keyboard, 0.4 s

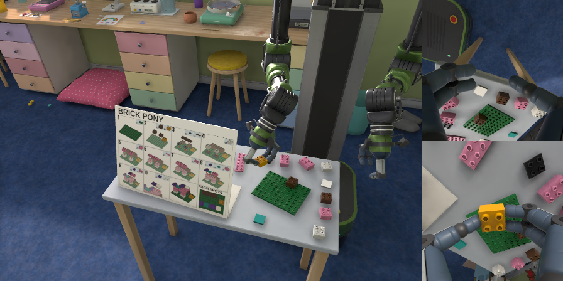R 131 767 781, 1 100 1, 84 -1 55, 27, tips 0 -22 129, 12 22 131, -12 22 131. L 466 756 711, 0 100 0, -4 0 -100, 43, tips 0 30 129, 12 -30 131, -12 -30 131. Base. Camera 848, -3 65 76, 100 5 0

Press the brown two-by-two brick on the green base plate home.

R> d70 f9 s53 q11 x15 L> x1
